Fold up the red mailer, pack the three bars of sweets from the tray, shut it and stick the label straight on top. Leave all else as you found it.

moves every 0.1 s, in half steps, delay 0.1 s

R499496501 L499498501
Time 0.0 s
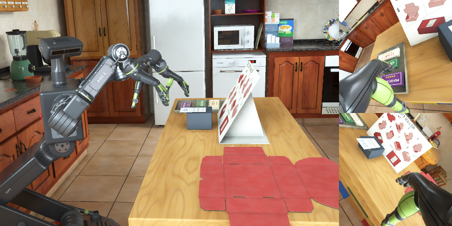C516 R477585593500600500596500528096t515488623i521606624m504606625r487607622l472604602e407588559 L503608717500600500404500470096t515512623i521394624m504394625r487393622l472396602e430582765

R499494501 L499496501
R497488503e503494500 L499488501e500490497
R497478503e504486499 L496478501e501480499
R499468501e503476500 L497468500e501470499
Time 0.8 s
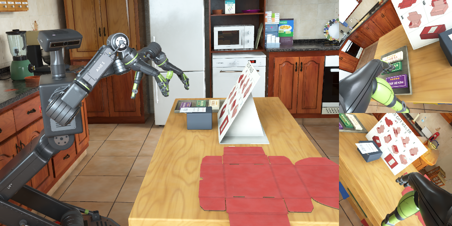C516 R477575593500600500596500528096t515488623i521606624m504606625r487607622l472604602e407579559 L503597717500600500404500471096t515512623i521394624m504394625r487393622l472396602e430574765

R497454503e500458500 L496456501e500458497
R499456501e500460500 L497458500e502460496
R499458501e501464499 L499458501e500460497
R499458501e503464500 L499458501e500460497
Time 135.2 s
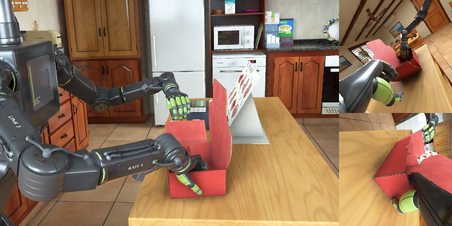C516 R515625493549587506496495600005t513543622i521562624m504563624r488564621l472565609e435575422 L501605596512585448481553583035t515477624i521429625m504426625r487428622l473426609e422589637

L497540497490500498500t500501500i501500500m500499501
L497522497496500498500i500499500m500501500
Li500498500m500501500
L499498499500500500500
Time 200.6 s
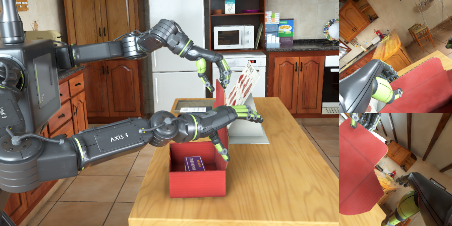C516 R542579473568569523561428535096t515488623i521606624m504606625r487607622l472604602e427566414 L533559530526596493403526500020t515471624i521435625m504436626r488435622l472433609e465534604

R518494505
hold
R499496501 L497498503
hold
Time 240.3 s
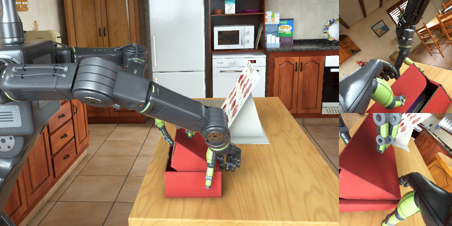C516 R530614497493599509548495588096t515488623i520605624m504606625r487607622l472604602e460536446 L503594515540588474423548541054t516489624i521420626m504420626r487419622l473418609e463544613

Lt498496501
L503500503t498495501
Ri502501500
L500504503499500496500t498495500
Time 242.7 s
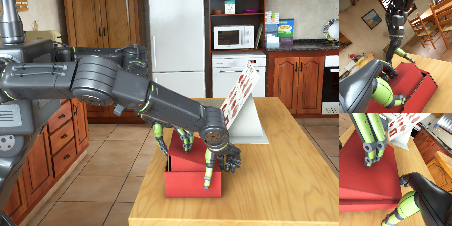C516 R529614497494599509550495587096t515488623i521605624m504606625r487607622l472604602e460535445 L500603515529594480418535545051t516487624i521421625m504420625r487424622l473422609e464544610

Ri502500500 L496506498509502519500t499497500
L496506498511500520500t499498500m500501500
Ri502499500 L494506497511500520500t499499500i500499500e505474476
Ri502500500 L494506497509500516500
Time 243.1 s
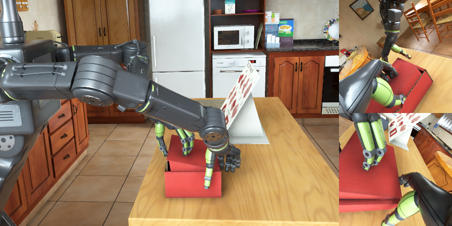C516 R529615497493599509550495587096t515488623i521605624m504606625r487607622l472604602e460535445 L499605515514598488414519547051t516486625i521420626m504420625r487424622l473422609e465540607

Ri502499500 L494508500508500512500t499498500i500501500m500502500r500502500l499502500
Ri502497501 L494508500510502510500i500501500
Ri501496501 L494508500508502509500
Ri501495502 L496508501508500509500r500501500
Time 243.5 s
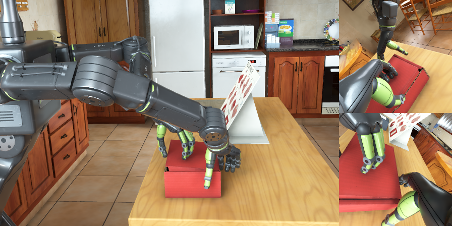C516 R529615497493599509550495587096t515488623i522603624m504606625r487607622l472604602e460535445 L498606515505600495413507548051t515486625i521420626m504420625r487425622l472424609e466536603

R496496501500500500500i500494502 L496508501508500509500t500501500m500499500r500493500l500493500
Ri500494502 L496508501507500507500i500499500
Ri500493502 L497506503505500506500
Ri500494501 L497504503m501499500
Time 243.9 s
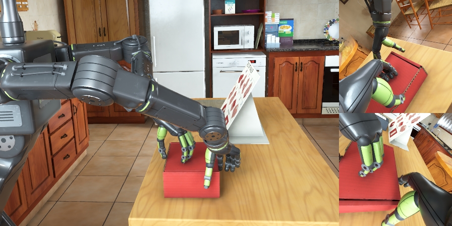C516 R529614497493599509550495587096t515488623i522599626m504606625r487607622l472604602e460535445 L497608514499600500412499548051t515486625i521420626m504420625r487421622l472418609e466536600

Ri500496501
hold
Ri500497501
Ri500498500
Re504506504 Le500528506
Ri500499500e503508503 Le498562513
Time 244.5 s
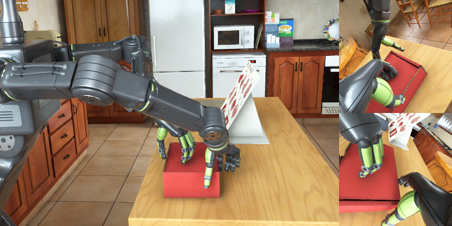C516 R529614497493599509550495587096t515488623i521597627m504606625r487607622l472604602e460535445 L497608515498600501413498548052t515486625i521419625m504419625r487419622l472417609e466536599

Ri500497501 L497504503i500501500m499500500e495582515
L497504503500500503500e491586511
Ri501498500 Le487588504
Ri501500500 Li501501500e484582498
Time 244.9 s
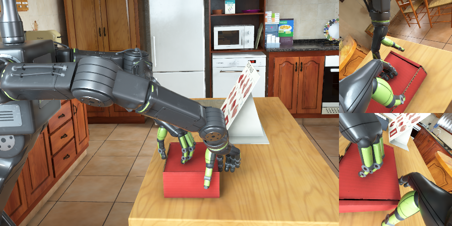C516 R529614497493599509550495587096t515488623i520596627m504606625r487607622l472604602e460536444 L497608514498600501413498548052t515486625i520419625m504419625r487419622l472417609e465550602

Ri501500500 Le480582494
Ri501501500 L496504504e476582486
Ri501499500 Lm500500501e474580481
Le471576475
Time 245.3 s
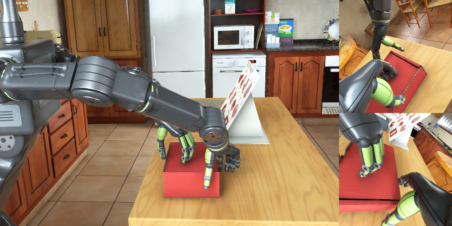C516 R529614497493599509550495587096t515488623i521597626m504606625r487607622l472604602e460536444 L497608514497600501413498548052t515486625i521419625m504419625r487419622l472417609e461567601

R499492501 L496500504t500511500i501489500m501488501r500489500l501493500e475556477
R500480500i501498501 L496490504t500523499i501474499m501476500r500478500l500483496e493516487
R500462497e495492491 L498470504t500522498i500478499m501473499l500483494e509484497
R500444492i500502500 L501444507t500515498i499491499m500478498l500488495
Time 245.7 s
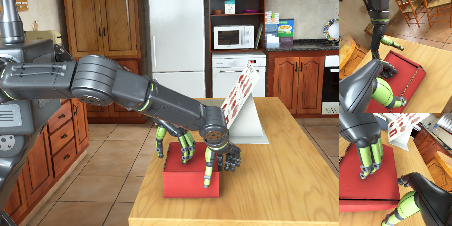C516 R529613497493599509550495587096t515488623i521596626m504606625r487607622l472604602e460535444 L497607514497600501413497548075t515498625i522406626m504408626r487407622l472408608e457578598

R495430483i500508498 L501430524497498494500i499497499m500494499r500494499l500494497
R484426471496496498500i499509497 L501440557491496484500m500502501e490502551
R468434454493490498500i500507498e467466459 L505456591482492475500r500497500
R447450437490484498500e458478443 L506474612478490471500
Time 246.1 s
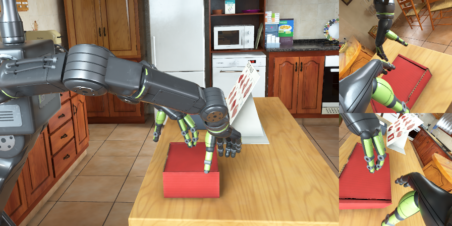C516 R528600492494599508549496587096t515488623i521602625m504606625r487607622l472604602e456527439 L498595520503600498412503547096t515513623i521394624m504391625r487394621l472396602e458574603

R433464423489480497500e447484435 L507486622478490468500
R431470417489478497500e444496434 L509490623477490467500
R432474418487478498500 L507492622477490467500
R439474429487482498500 L507490622477490467500
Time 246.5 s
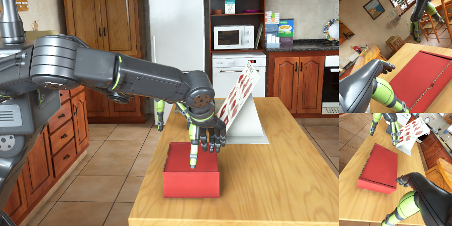C516 R516591477496600499537502593096t515488623i521606624m504606625r487607622l472604602e444523425 L501591544526595482413531537096t515513623i521394624m504393626r487393622l472396602e443580630

R450480443490484498500e457502463 L507494625477490467500
R467486462494488500500e475512477 L506498626478492468500
R482492478e486508488 L503504626481492471500
R493496493499498501500e499502499 L497510626485494475500
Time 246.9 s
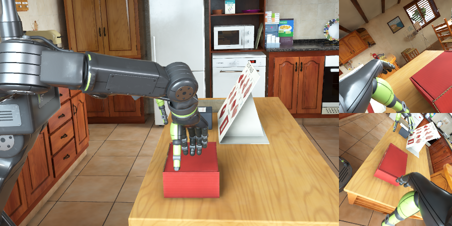C516 R505587463498600492526508596096t515488623i521606624m504606625r487607622l472604602e434523416 L503589570550581470421557524096t515513623i521394624m504393626r487393622l472396602e417578652

L490516621487496480500e400466539
L486518614489498483500e411476525
R497498500 L482522610492500486500
L481526614493502487500
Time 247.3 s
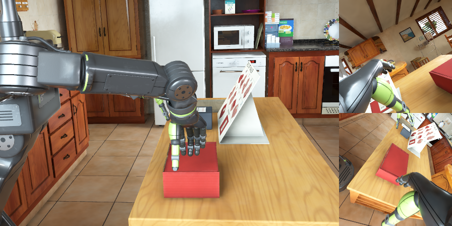C516 R505586463498600492525509596096t515488623i521606624m504606625r487607622l472604602e434524416 L503591596563569464431571516096t515513623i521394624m504393626r487393622l472396602e394572661

L480526620493500487500
L480528622492498488500
L480526622491498487500
L480526622492498486500
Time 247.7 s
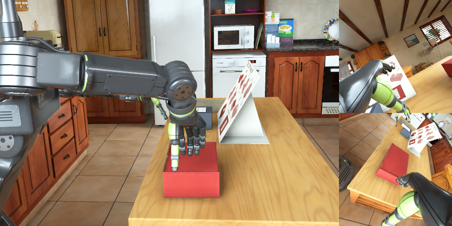C516 R504586462498600492525509596096t515488623i521606624m504606625r487607622l472604602e434524416 L499596620568561460438578513096t515513623i521394624m504393626r487393622l472396602e379579658

L482526621492500486500
L482526621492500486500
L481522614493498487500
L483520598493498490500
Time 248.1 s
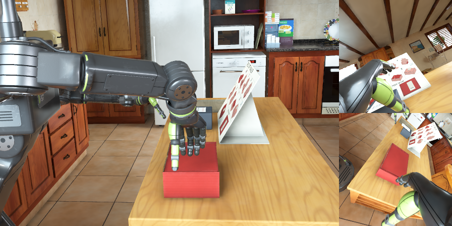C516 R504586463498600492525509596096t515488623i521606624m504606625r487607622l472604602e434524416 L495602646574551456447584509096t515513623i521394624m504393626r487393622l472396602e378585654

L486516579495500491500
L491510552496500493500
L495504530
L497502511499500499500
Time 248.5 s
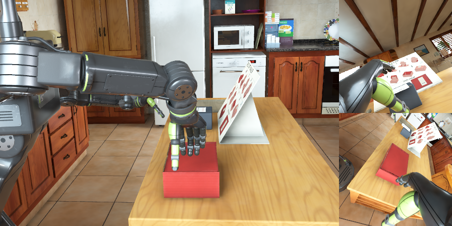C516 R505586463498600491525509596096t515488623i521606624m504606625r487607622l472604602e434524416 L493605664577544454453588505096t515513623i521394624m504393626r487393622l472396602e385587653

hold
hold
hold
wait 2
R499500496 L499496496
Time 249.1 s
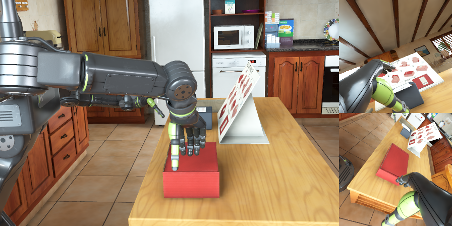C516 R504586463498600491525509596096t515488623i521606624m504606625r487607622l472604602e434524416 L493606666578543454454588504096t515513623i521394624m504393626r487393622l472396602e386587653

hold
hold
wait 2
Li499500500m499509500r500503501
Li497500500m499533492r500524499l501512505
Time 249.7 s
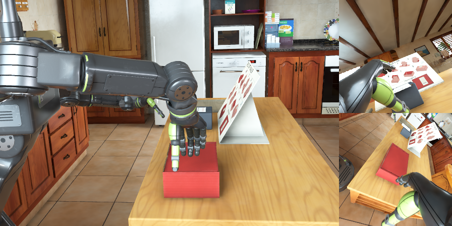C516 R505587462498600491525509596096t515488623i521606624m504606625r487607622l472604602e434524416 L493606665578543454454588504096t515513623i521394624m504393626r487393622l472396602e386587653

Li495501500m501558467r501558481l504543504
Li495501500m503548452r503558455l507562480
Lm502524461r503535451l506547455
Li499500500l503518459
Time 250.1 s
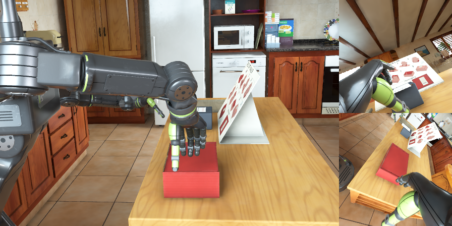C516 R505587462498600491525509596096t515488623i521606624m504606625r487607622l472604602e434524416 L493606665578543454454588504075t515512623i516394624m505452593r488451600l476443604e386587653

Lm500501494r500501490l500501478
Lm500500498
Lt500492502i500507502r500499496l500500497
Lt500488502i500511502
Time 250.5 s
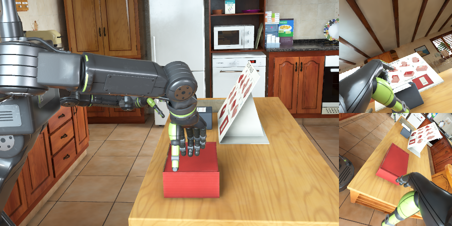C516 R505587462498600491525509596096t515488623i521606624m504606625r487607622l472604602e434524416 L493606665578543454454588504072t515513623i515394624m506456574r490461570l479461561e386587653

Lt500488501i500513501
Lt500489500i500511500
Lt500491499i500510499
Lt500490500i500511500
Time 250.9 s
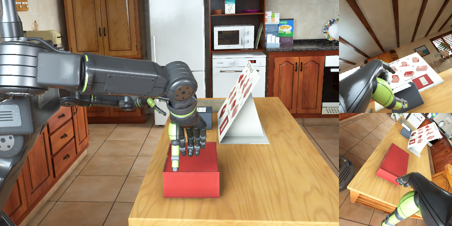C516 R505587462498600491525509596096t515488623i521606624m504606625r487607622l472604602e434524416 L493606665578543454454588504050t515498625i515410626m506456574r490460567l478461560e386587653

Lt500489500i500512500
Lt500489500i500512500
Lt500490500i500512500
Lt500491500i500512500
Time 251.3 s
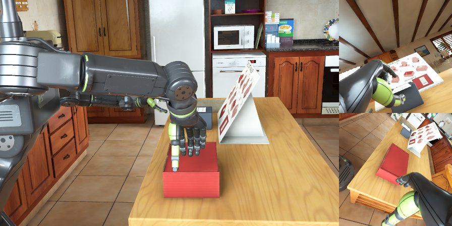C516 R505587462498600491525509596096t515488623i521606624m504606625r487607622l472604602e434524416 L493606665578543454454588504030t515485625i515425625m506456574r490460567l478461560e386587653

Lt500491500i500507500
Lt500490500i500506500
Lt500495499i500507499r500500499l501500499
Lt500499500i500502500l501500500
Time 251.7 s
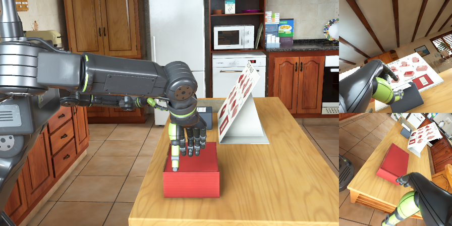C516 R505587462498600491525509596096t515488623i521606624m504606625r487607622l472604602e434524416 L493606665578543454454588504013t515473625i515435626m506456574r490460567l478461560e386587653

Lt500495499i501506499
Lt501484496i502514495m500500497r500500497l500500498
Lt500498500i500498500m500500501r501500500l499500500
Lm500500501r500500501l500500501
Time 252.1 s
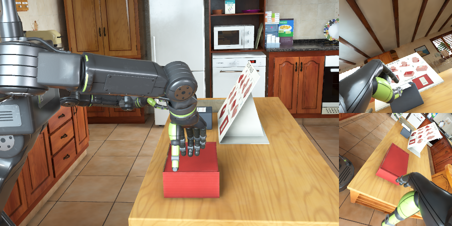C516 R505587462498600491525509596096t515488623i521606624m504606625r487607622l472604602e434524416 L493606665578543454454588504000t515465623i516445624m506456573r490460565l479461559e386587653

hold
Li499497501
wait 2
L500498497
L507504496
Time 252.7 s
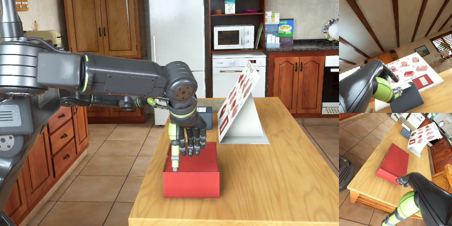C516 R505587462498600491525509596096t515488623i521606624m504606625r487607622l472604602e434524416 L493606665578543454454588504006t515469624i515438626m506456575r490460566l479461560e386587653

L514510498
L520514498
L521514496
L521514496
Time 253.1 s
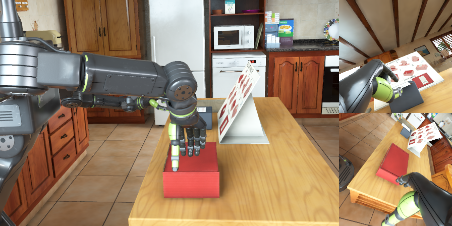C516 R505587462498600491525509596096t515488623i521606624m504606625r487607622l472604602e434524416 L496608665578543454454589504007t515469624i515438626m506456575r490460566l479461560e390588652

L521512496
L521508496
L521504496
L519502496
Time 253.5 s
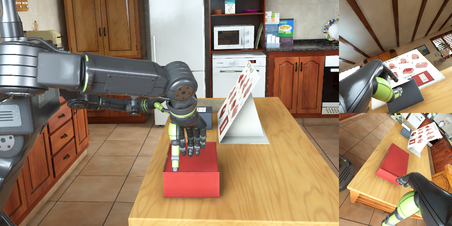C516 R505587462498600491525509596096t515488623i521606624m504606625r487607622l472604602e434524416 L501611664578543454454589504007t515469624i515438626m506456575r490460566l479461560e397590651

L517498498
L517498495
L516498496
L513498496
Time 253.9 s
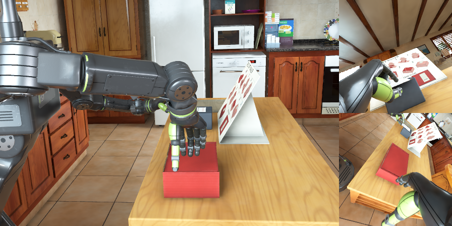C516 R505587462498600491525509596096t515488623i521606624m504606625r487607622l472604602e434524416 L506612664578543454454589504007t515469624i515438626m506456575r490460566l479461560e402590650

L510498499
hold
hold
hold
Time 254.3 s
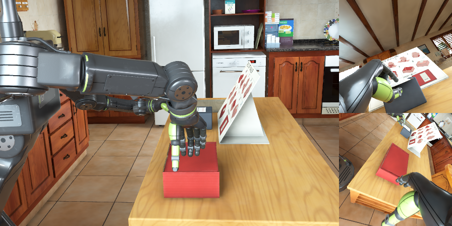C516 R505587462498600491525509596096t515488623i521606624m504606625r487607622l472604602e434524416 L508612664578543454454588504007t515469624i515438626m506456575r490460566l479461560e405590649

Lt500495500i501505500
hold
Lt500495500i501506500
Lt500496500i501506500
Lt499496500i500506500
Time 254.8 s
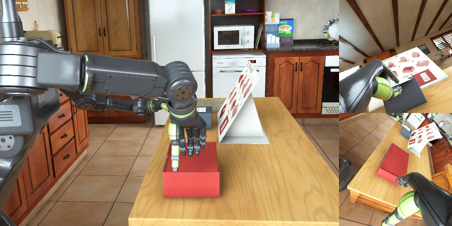C516 R505587462498600491525509596096t515488623i521606624m504606625r487607622l472604602e434524416 L508612664578543454454588504000t515464624i516443626m506456575r490460566l479461560e404590649

Lt500496500i500502500
Lt500495500i500500499
Lt501496499i501507498m500500499r500500499l500500499
Lt501493497i502513496m500500497r500500497l500500498
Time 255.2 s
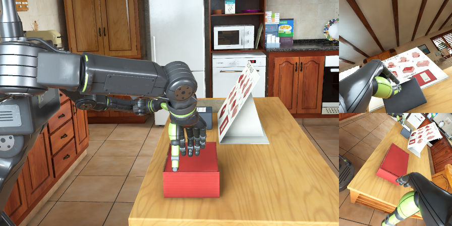C516 R505587462498600491525509596096t515488623i521606624m504606625r487607622l472604602e434524416 L508612664578543454454589504000t515461625i516445626m506456575r490460566l479461560e404590649

Lt501489495i503518494l501500497
Li503516494m500500497r500500497
Li502514494m500500497r500500497l501499497
Lm500500497r500500497
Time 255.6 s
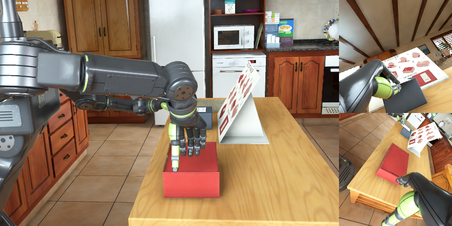C516 R505587462498600491525509596096t515488623i521606624m504606625r487607622l472604602e434524416 L508612664578543454454589504000t515460624i517447626m506456571r490460563l479461557e405590649

Lm500500497r500500497l500500498
L496498498m500500497r500500497l500500498
L496492498
L493482498m500500497r500499497l500499498
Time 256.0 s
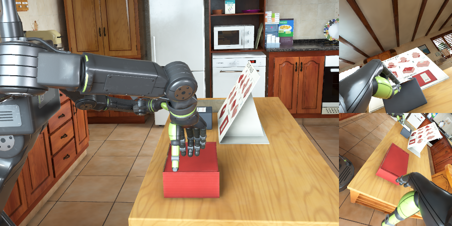C516 R505587462498600491525509596096t515488623i521606624m504606625r487607622l472604602e434524416 L508611664578543454454589504000t515459624i516447626m506456567r490460560l479460554e404590649

L489470500
L482462501
L476452501m500499498r500499499l500499499
L473446501
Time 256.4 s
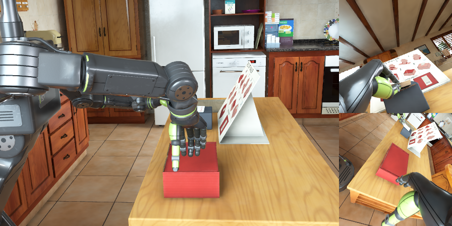C516 R505587462498600491525509596096t515488623i521606624m504606625r487607622l472604602e434524416 L507607664578543454453588504000t515459623i517449625m506456564r490459557l478459552e399588651

L472446502
L470446495t502490496r499498499e457482513
L472446476e450486508
L476452451e449492504
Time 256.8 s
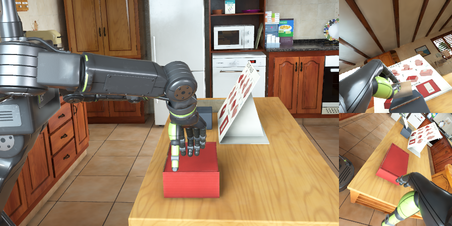C516 R505587462498600491525509596096t515488623i521606624m504606625r487607622l472604602e434524416 L501595664578543454453588504000t515459623i517449625m506455563r490458556l478458551e390584655

L487470422
L496486402
L501496395
L502498394500500500500
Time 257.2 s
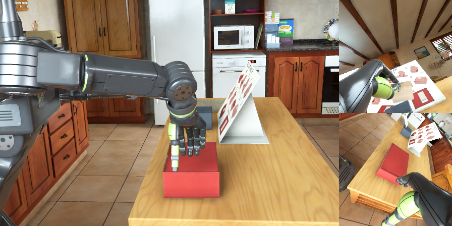C516 R504587462498600491525509596096t515488623i521606624m504606625r487607622l472604602e434524416 L498589649578543454453588505000t515459623i517449625m506455563r490457556l478458551e380584655

L502498394
L499498394
L499498394
L502496394500500500500
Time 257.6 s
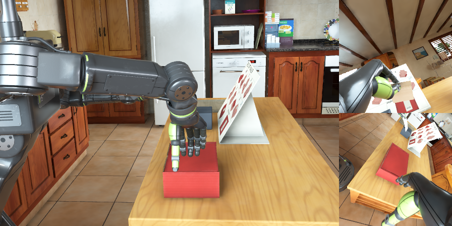C516 R505587462498600491525509596096t515488623i521606624m504606625r487607622l472604602e434524416 L499589626578543454453588504000t515459623i517449625m506455563r490457556l478458551e377589650

L502496397
L501498395
L501498395500500500500
L501498395
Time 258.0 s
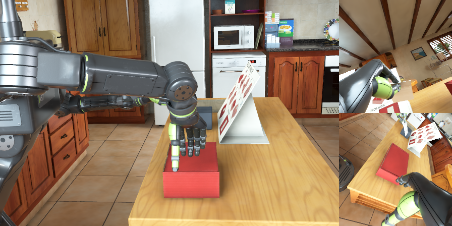C516 R505587462498600491525509596096t515488623i521606624m504606625r487607622l472604602e434524416 L499589603578543455453588504000t515459623i517449625m506455563r490457556l478458551e379596645

L501498395
L501498395500500500500
L501498395
L501498395500500500500e540536446
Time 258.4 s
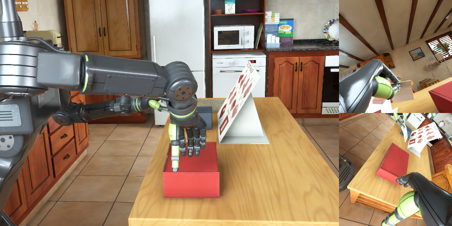C516 R505587462498600491525509596096t515488623i521606624m504606625r487607622l472604602e434524416 L500588580578543455453588504000t515459623i517449625m506455563r490457556l478458551e386604636

L501498395e540534440
L499496397500500500500e538534432
L499498397e535532423
L501498398e532530418
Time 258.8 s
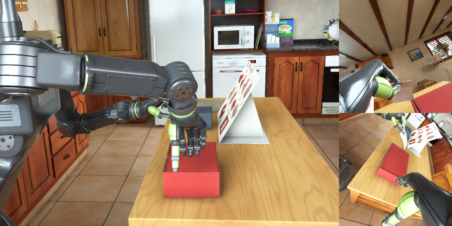C516 R505587462498600491525509596096t515488623i521606624m504606625r487607622l472604602e434524416 L500588557578543456453588504000t515459623i517449625m506455563r490457556l478458551e394612622

L501498395500500500500e528524410
L501498398
L500496404
L500498418
